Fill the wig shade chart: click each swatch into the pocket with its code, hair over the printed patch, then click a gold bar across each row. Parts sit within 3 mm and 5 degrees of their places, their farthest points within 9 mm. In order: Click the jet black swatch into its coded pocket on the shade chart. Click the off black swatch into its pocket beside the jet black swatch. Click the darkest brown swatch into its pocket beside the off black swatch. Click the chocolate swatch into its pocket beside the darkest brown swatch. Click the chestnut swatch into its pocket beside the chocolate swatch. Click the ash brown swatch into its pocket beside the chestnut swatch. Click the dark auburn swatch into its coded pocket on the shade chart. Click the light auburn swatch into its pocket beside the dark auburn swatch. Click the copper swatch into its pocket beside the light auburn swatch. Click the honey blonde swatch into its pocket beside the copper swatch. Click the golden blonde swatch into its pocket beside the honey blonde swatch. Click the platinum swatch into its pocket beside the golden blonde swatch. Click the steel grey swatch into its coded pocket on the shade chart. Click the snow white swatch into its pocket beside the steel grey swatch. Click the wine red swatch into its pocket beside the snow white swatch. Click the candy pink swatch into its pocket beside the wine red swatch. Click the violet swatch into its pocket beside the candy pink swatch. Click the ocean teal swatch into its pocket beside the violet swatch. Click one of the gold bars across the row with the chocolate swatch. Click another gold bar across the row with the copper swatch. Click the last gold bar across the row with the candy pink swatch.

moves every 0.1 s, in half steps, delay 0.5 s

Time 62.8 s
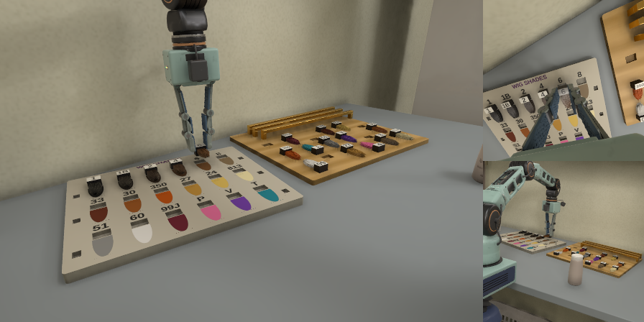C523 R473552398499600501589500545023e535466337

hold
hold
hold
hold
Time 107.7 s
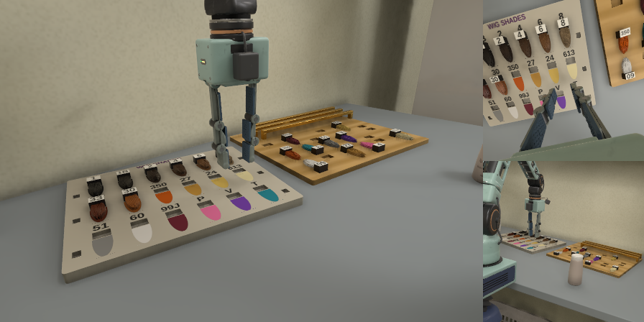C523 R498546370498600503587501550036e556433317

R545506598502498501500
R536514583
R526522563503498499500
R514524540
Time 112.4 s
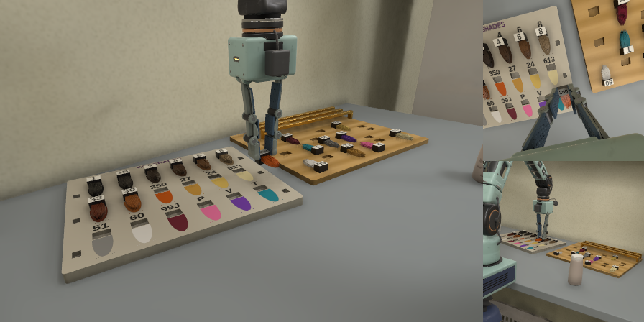C523 R502546372499600503587500550023e558432318

R404504498500502500500
R404506503
R415514504499502502500
R434522506
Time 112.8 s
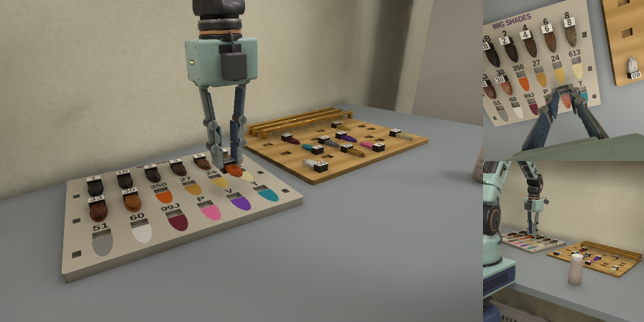C523 R485546366499600501588500548023e548438318

R459524504
R477524503
R492520502
R499516502
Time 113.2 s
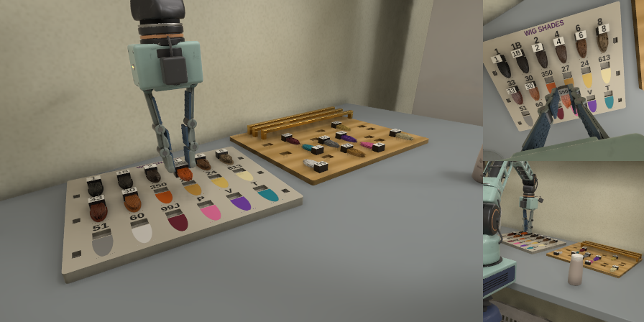C523 R465548366500600500588499547023e535451321

R500508500
R500504500500502500500
hold
hold
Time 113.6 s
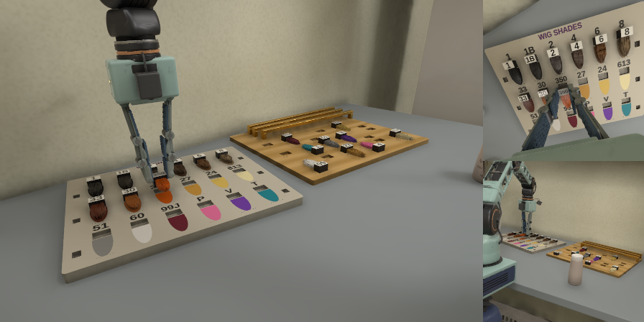C523 R459553366500600500588500547023e531457323

hold
hold
hold
hold
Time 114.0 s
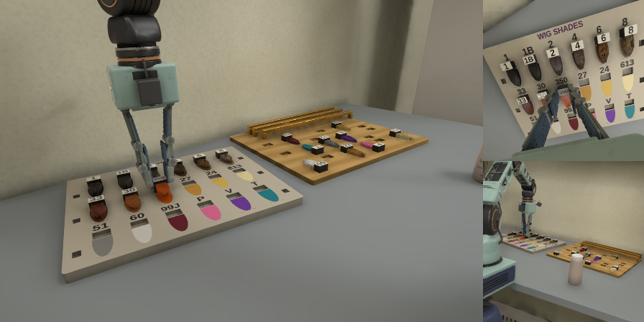C523 R459554367499600500589500546023e531458323

hold
R499502502
R499504502
R502512501
R503518499
hold
R500506500
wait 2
R500500500
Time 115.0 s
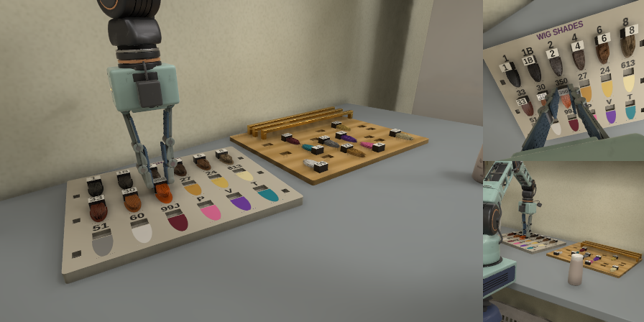C523 R459555367499600500589500546023e530458323

R500498500
R500496500
hold
hold
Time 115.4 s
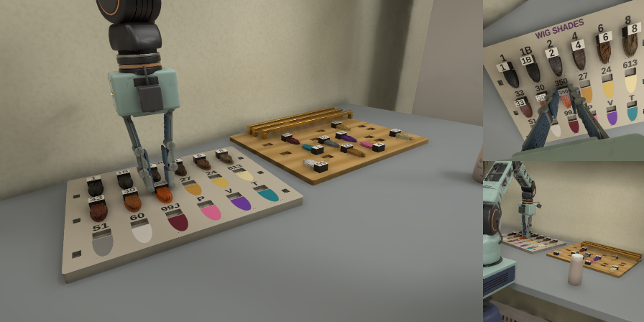C523 R459556367500600500589500546023e530459323

R500496500500500500513
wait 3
R500496500
R500486500
R504474500
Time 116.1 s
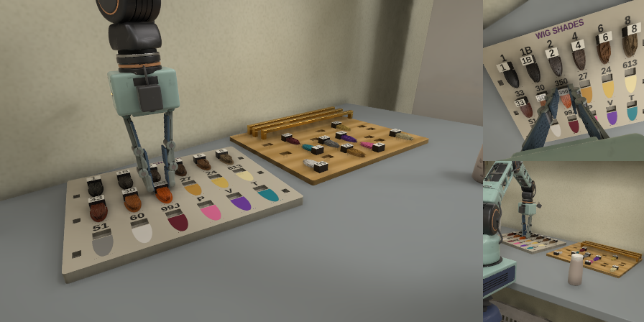C523 R459556367500600500589500546033e530459323

R511466502
R525466505
R544472507500498500500
R568480509
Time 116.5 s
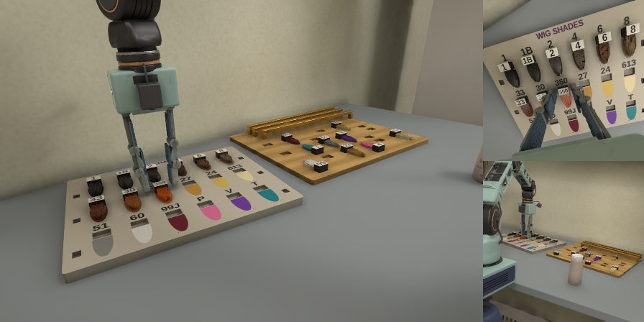C523 R459554367500600500589500546036e530458323

R590490512502498501500
R601496517
R603496518500498500500
R604498523
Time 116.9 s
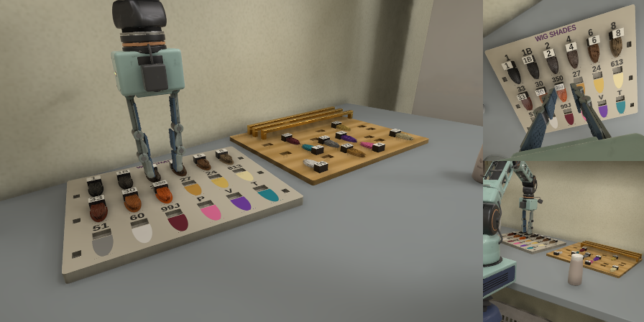C523 R466547368499600501588500547036e535451322

R600500527500498500500
R599500532501498498500
R600500534501498498500
R595500539
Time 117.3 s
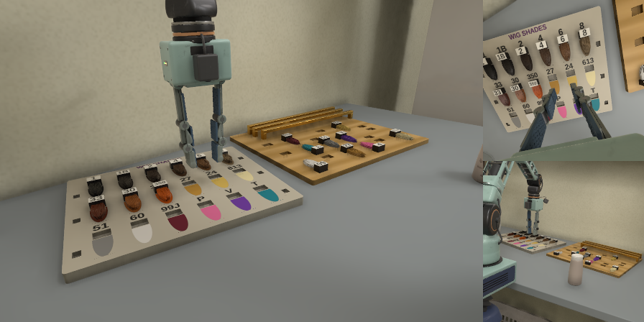C523 R486546371498600502588501548036e548439320

R592500544500498500500
R590500547
R588498551501498498500
R588500555501496498500
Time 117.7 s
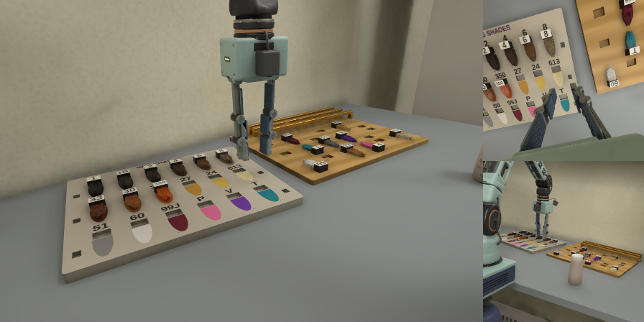C523 R508546377498600502587501549036e560432320

R586502559
R586502563
R582504566502498501500
R574508561e514512531
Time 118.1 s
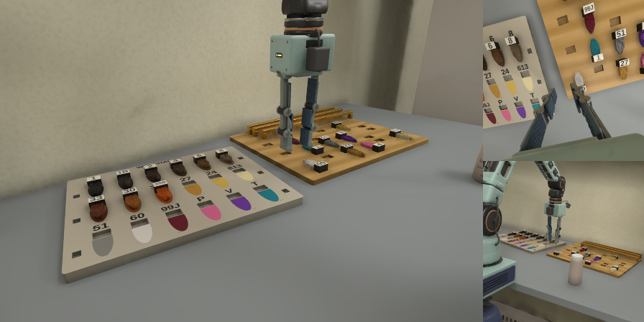C523 R528546388498600503586501550036e568429323

R559516550
R540524535
R525526521
R510522510
